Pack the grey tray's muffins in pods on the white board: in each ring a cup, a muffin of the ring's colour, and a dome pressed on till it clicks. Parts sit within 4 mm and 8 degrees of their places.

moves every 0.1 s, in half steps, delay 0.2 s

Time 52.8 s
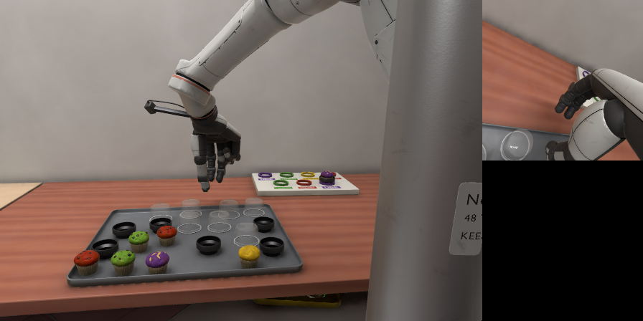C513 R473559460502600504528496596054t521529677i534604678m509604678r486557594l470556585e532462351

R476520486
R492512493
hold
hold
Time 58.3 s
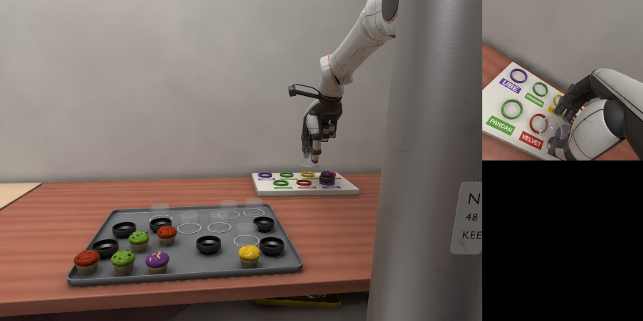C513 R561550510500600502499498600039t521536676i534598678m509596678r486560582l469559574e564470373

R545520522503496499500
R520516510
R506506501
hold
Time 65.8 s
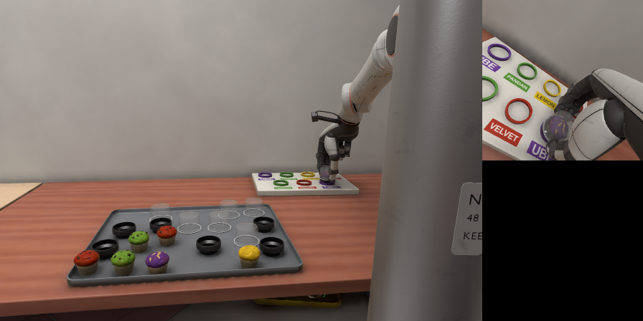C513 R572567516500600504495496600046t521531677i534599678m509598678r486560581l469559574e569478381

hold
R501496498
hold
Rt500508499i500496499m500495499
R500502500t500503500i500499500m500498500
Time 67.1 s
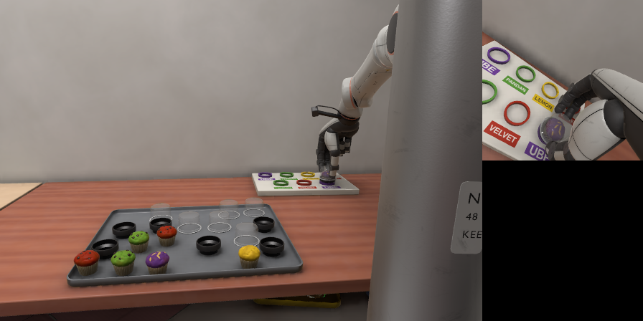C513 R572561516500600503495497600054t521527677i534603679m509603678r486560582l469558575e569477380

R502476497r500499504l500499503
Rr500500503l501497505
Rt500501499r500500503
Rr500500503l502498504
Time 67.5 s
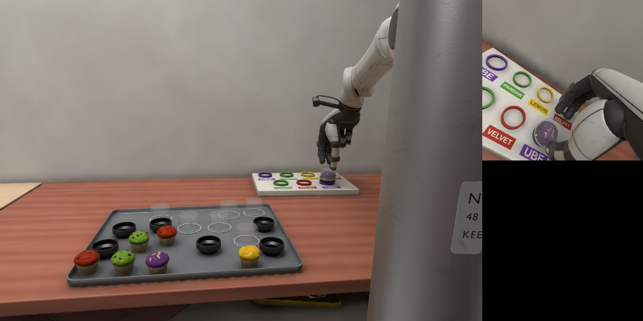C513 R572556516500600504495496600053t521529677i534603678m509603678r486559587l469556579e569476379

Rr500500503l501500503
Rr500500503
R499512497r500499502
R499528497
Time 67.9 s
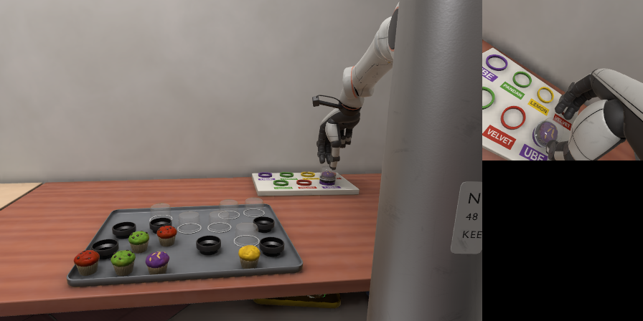C513 R572557516500600503495497600052t521530676i534603678m509603678r486559592l470555584e569476379

R500532500r500499501
R500524500r500499501
R501510498
hold
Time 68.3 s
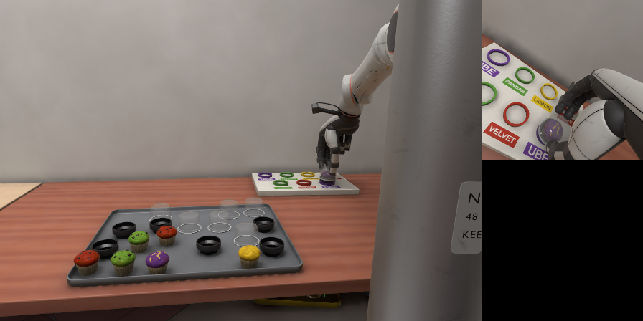C513 R572563516500600503495497600052t521530676i534603678m509603678r486558593l470555584e569477380

hold
Rt500502500i500498500m500496499
R499500497t500504500i500496500m500494499
Rm500495500
Rt500504500i500496500m500496500
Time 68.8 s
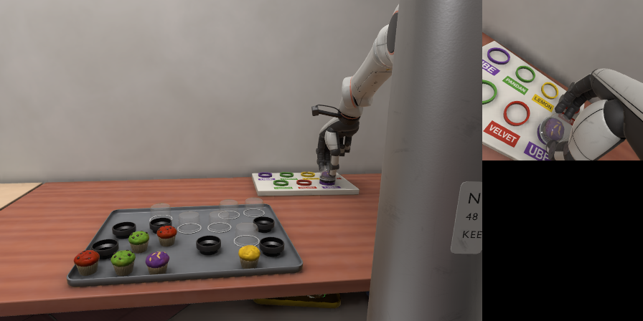C513 R572563516500600503495497600048t521531676i534601678m509600678r486557593l470555584e569477380

R501498498t500501500i499500500m499500500
Rt501505499i499499500m500499499r500500497l500501498
R501496498t501506499m500499499r500500496l501500496
R501482498t500507499i500497500m500497499r500500496l501501496
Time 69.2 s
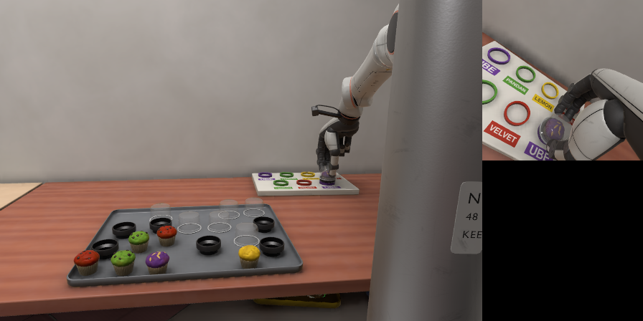C513 R572563516500600503495497600046t521532677i533600678m509599678r486557593l470555584e569477380

R501466498t500505499m500496499r500500496l501501496
R501458498r500500496l501501496
R501460498r500501496
R499476497t500506499r500501496l500501497
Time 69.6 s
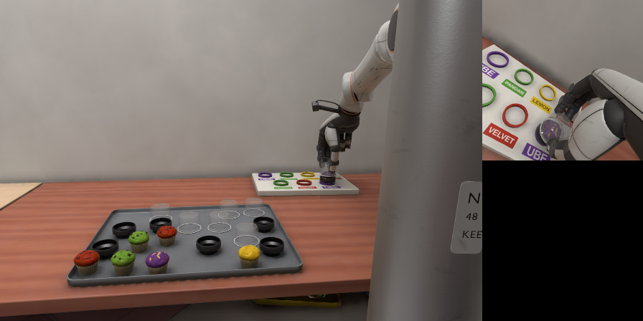C513 R572558516500600504495496600045t521533676i534600678m509598678r486557587l470557579e569476379

hold
Rr499501497l500501498
hold
hold
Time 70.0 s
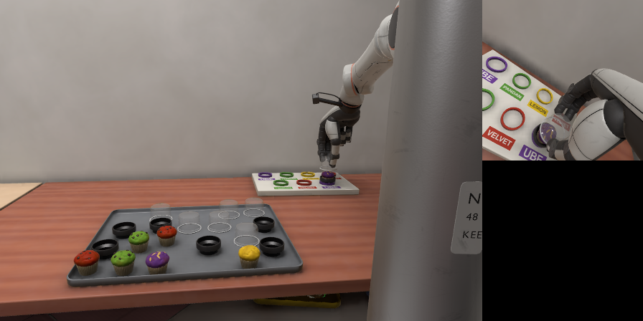C513 R572555516500600503495497600045t521533676i534600678m509598678r486558583l470558575e569476379

R502510501r500502498l500501499
R501522503
R500532500
R501530498
R501526498
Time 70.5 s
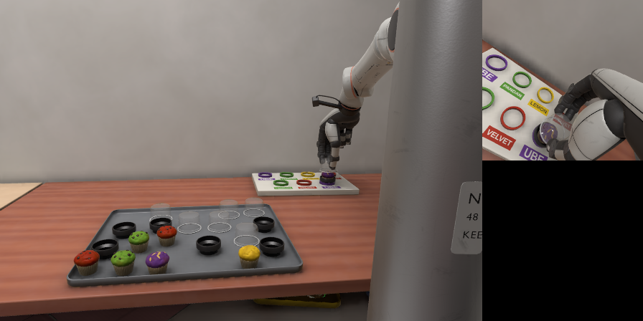C513 R572560516500600503495497600045t521533676i534600678m509598678r486560581l469559574e569477380

R501522498
R499518497
R499518497
hold
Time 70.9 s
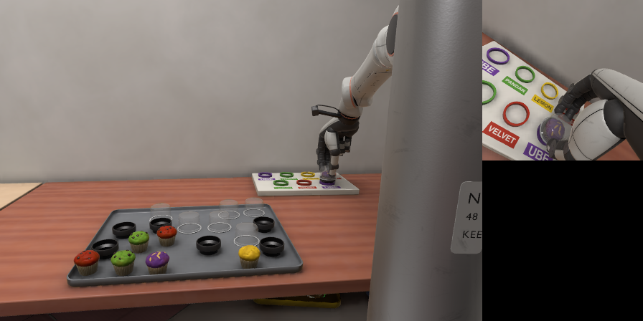C513 R572564517500600504495496600045t521533676i534600678m509598677r486560581l469559574e569478381

hold
R500500496
hold
hold
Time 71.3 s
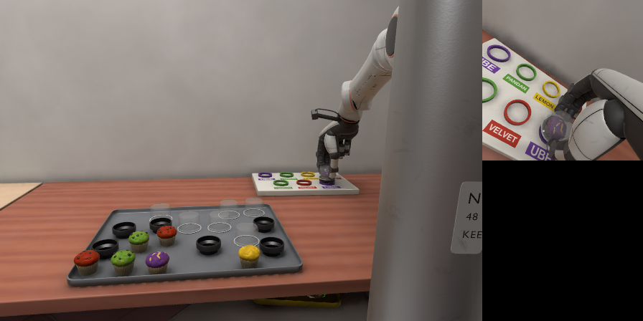C513 R572566517500600504495496600045t521532676i534601678m509598677r486560581l469559574e569478381

R500508496
R500516496
R501520494
R501524494
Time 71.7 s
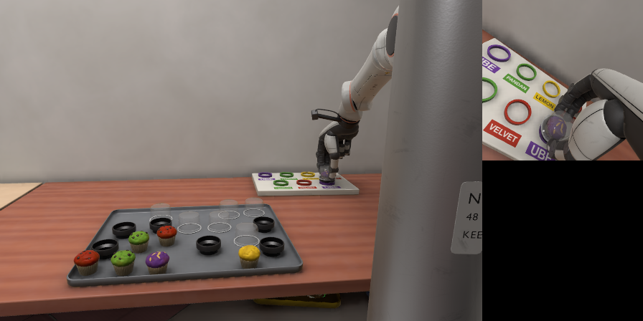C513 R572566516500600504495496600045t521533676i534601678m509598677r486560581l469559574e569478381

R499522495i499495499m500499501
R499522495
hold
Ri500497499m500498500
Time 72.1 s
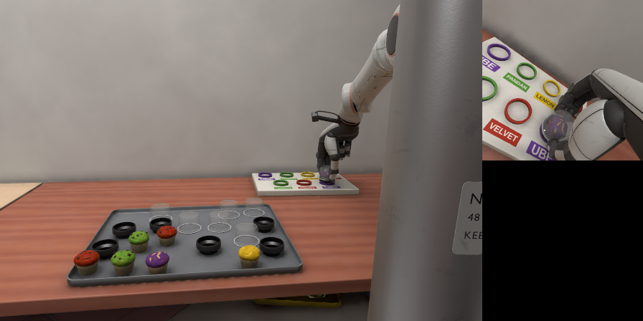C513 R572567516500600505495495600045t521532676i534601678m509598677r486560581l469559574e569478381

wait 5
R500510496
R500498496
R500488496
R500480496
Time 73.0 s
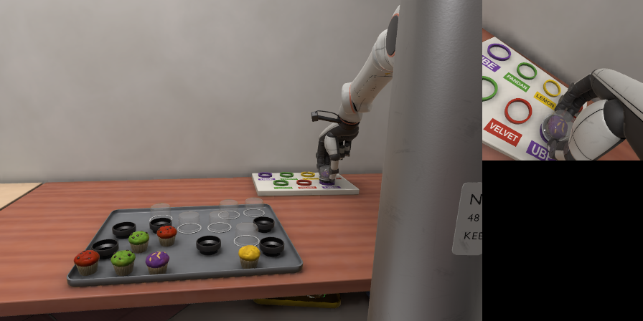C513 R572567516500600504495496600046t521532676i534601678m509598677r486560581l469559574e569478381

R500480496
hold
hold
hold
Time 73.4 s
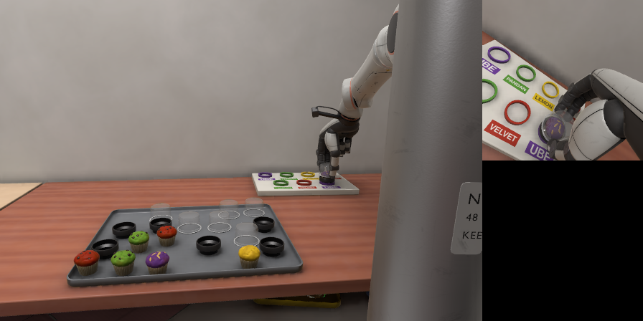C513 R572564516500600503495497600046t521532676i534601678m509598678r486560581l469559574e569477380

R500488500
R500476500
R499470497
R499476497
R501496498
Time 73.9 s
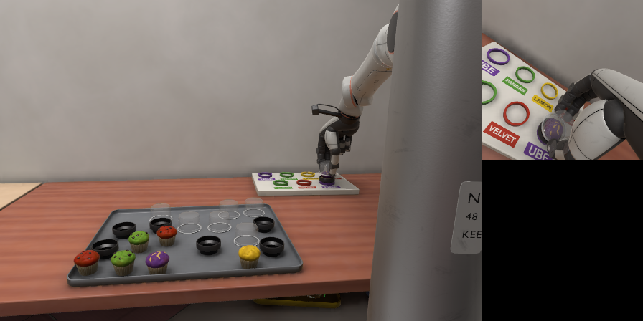C513 R572561516500600503495497600046t521532676i534601678m509598678r486560581l469559574e569477380

R501516498
R501528498
R500526500
R501522498
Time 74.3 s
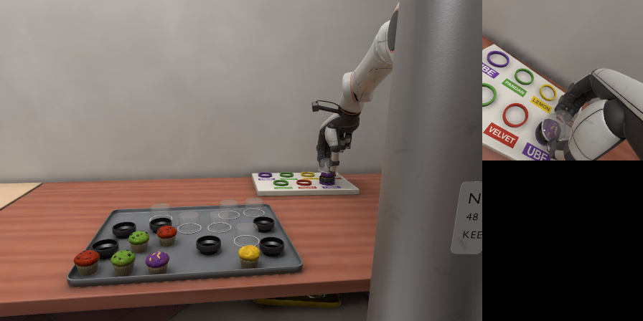C513 R572562516500600503495497600046t521532676i534601678m509598678r486560581l469559574e569477380

R499516497
R499508497
hold
hold
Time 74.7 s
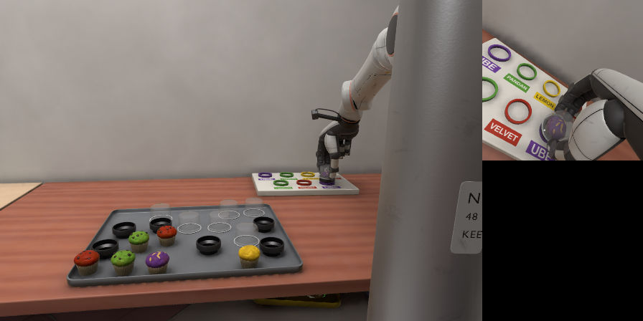C513 R572566516500600503495497600046t520532676i534601678m509598678r486560581l469559574e569478381

Rt501504500i499497500
Rt500501500i500499500m500499500
Rt500499500i500501500m500501500
Rt500499500m500502500
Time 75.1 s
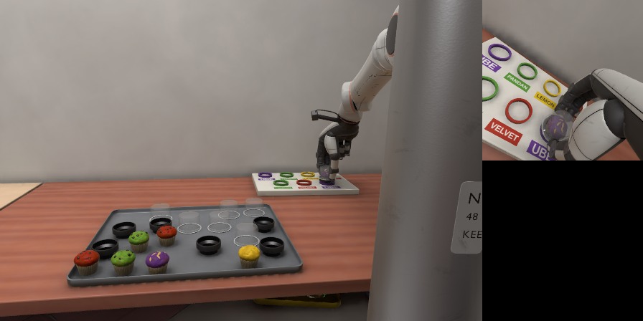C513 R572567516500600503495497600046t520532676i534601678m509598678r486560581l469559574e569478381

Rt500498500i500502500m500502500
Ri500502500m500502500
R501498498
Ri500500499
R501494498i500499500m500502500r500499502l500499502
R501478498t501500500m500502500r500498506
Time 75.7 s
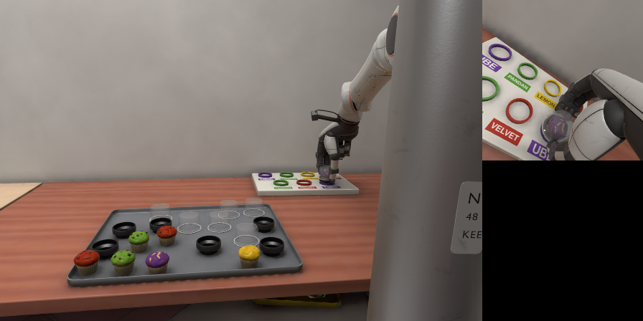C513 R572567516500600503495497600051t520530676i534604678m509601678r486560581l469559574e569478381

R501460498m500502500r500498505l501497505
R501452498l501499504
R501458498r500500503
R501472498i500501500r500500503l500500502
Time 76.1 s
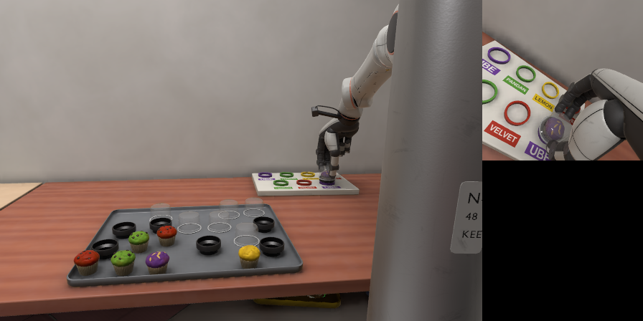C513 R572560516500600503495497600052t521530676i534603678m509603678r486558587l469556578e569476380

Rl500500502
Rr500500503l500500502
Rr500500503l500500502
Rt500502500i499497500m500498500r500499504l501499504
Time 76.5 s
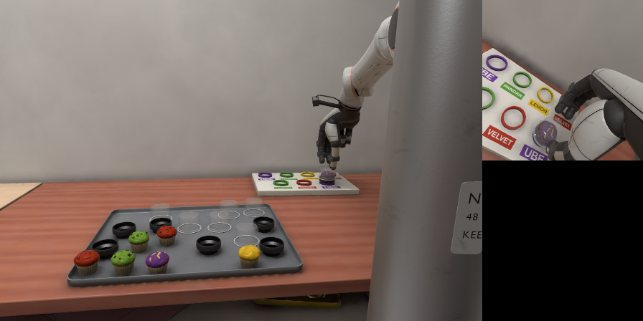C513 R572557516500600503495497600052t521530676i534604678m509603678r486558589l469556581e569476379

Rt500508500i499491500m500492500
Rt500512500i500488500m500488500
Rt500511500i500488500m500488500
Rt500510500i500487500m500488500
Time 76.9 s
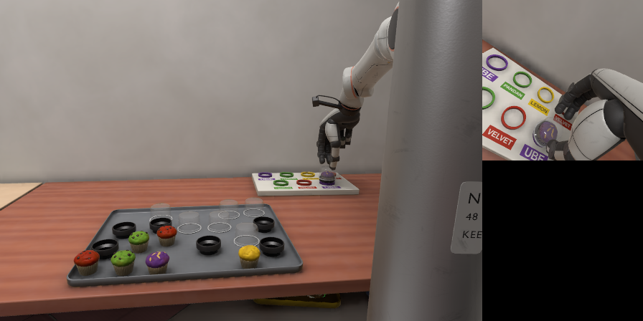C513 R572557516500600503495497600038t521536676i533596678m509596678r486557594l470556585e569476379

Rt500510500i500489500m500489500
Rt500509500i500494500m500495500
Rt500503500i500496500m500499500
Ri500499500m500499500
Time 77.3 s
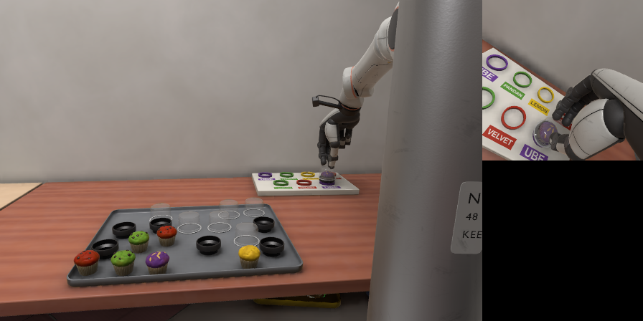C513 R572557516500600503495497600015t521547677i534583678m509584678r486557594l470556585e569476379

Rt500502499i499497499m500497499r500500499l500500499
Rt501504499i499497499m500496499r500501497l500500497
Rt501504499r500500496l501500496
Rr500500496
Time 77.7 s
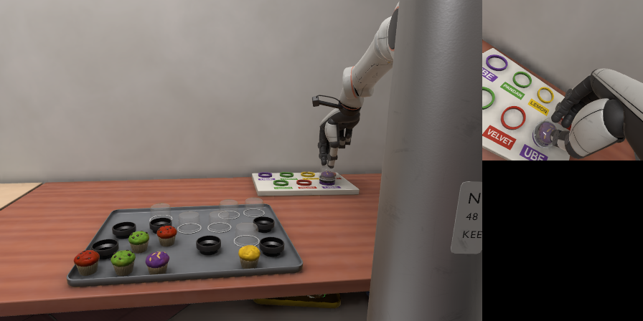C513 R572557516500600504495496600010t521550676i533580678m509583678r486557593l470556584e569476379

Rr500501496l500501497
hold
R498506496r499501497l500501498
R496512495l501501498
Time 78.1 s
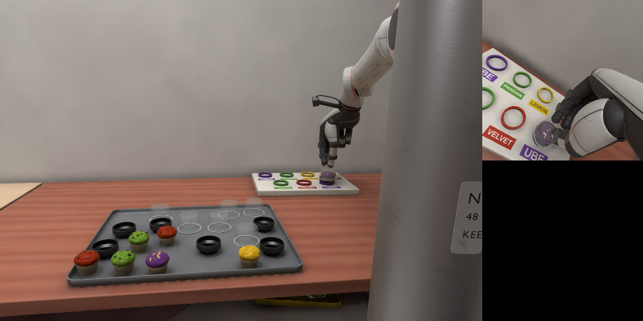C513 R572557516500600503495497600007t522552676i533580678m509580677r486558588l470556580e569476379

R496518495
R499524495
R499532495r500501499
R500538493
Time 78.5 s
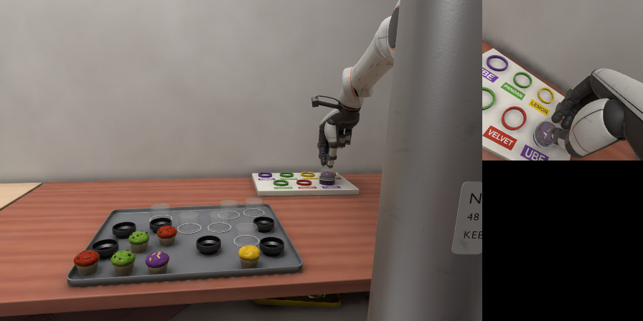C513 R572557516500600504495496600007t521553675i533581678m509580677r486558586l470557578e569476379

R498538492
hold
hold
R498516496t501498500i500499499m500502500r500500501
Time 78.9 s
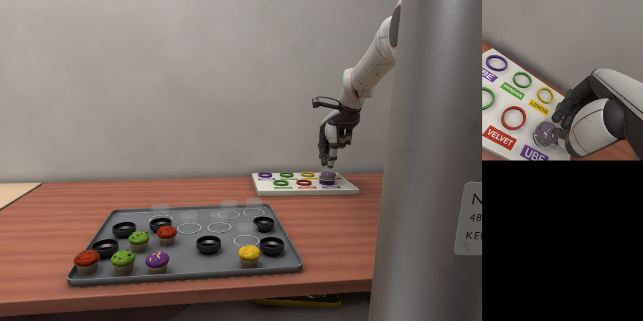C513 R572557516500600505496495600007t521553675i533582678m509580677r486559585l470557578e569475379

R498498496t500490501i501508500m500511501r500500503l500500502
R499494497t500480501i501516500m500520501l501498506
R499490497t500479501i501521501m500520501r500500503
Ri500515500m500513500r500500503l501498504
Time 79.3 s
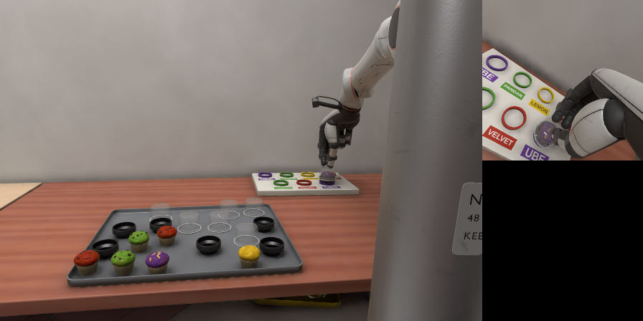C513 R572557516500600503495497600017t521548676i534585678m509586677r486559587l470557579e569476379

R499492497r500500503l500500502
Rr500500503
Rr500499502
Rr500499502
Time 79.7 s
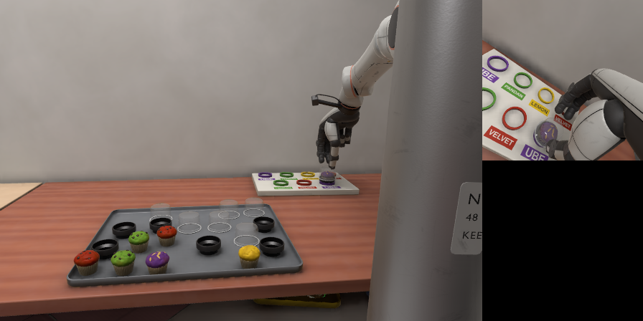C513 R572556516500600503495497600052t521530676i534603678m509603678r486559591l470555584e569476379

R501500498
Rr500499501
R501502498
R501502498
R501506498
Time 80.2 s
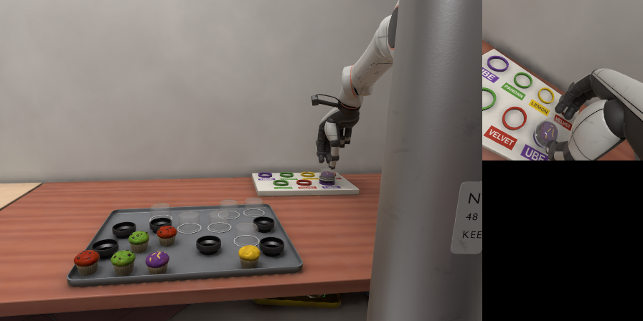C513 R572556516500600503495497600053t521529676i534604678m509603678r486557594l470556584e569476379

R501516498
R501526498
R499528497
R499522497
